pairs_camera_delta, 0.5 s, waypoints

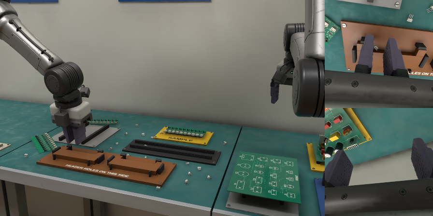R 364 -22 899, 7 92 38, -83 -16 53, 94. L -240 81 907, 6 90 43, 92 12 -37, 19. Base. Camera 1186, 0 -96 -28

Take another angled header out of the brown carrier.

R: position x=+0 y=+0 z=+0 rotation rx=+0.1 ry=-0.1 rz=+0.1 | L: position x=-1 y=+15 z=+0 rotation rx=-8.8 ry=+1.1 rz=+4.3 grip=-10
